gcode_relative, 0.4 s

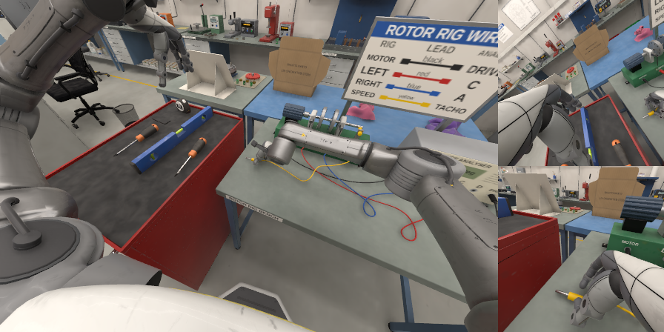R 661 141 21, 3 50 -87, 100 -7 -1, 9, tips 17 33 122, 18 68 124, 7 47 80, -11 44 71. L 569 364 388, 0 0 -100, -100 0 0, 104, tips 9 10 133, 25 -112 135, 6 -113 135, -11 -113 131. Base. Camera 132 25 564, 65 18 -74, 28 -96 0

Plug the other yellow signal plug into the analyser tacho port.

T1 G91 G1 X0.1 Y3.9 Z-17.2 A0.0 B-0.3 C-0.2 S8.7
T2 G91 G1 X-0.2 Y-0.5 Z0.2
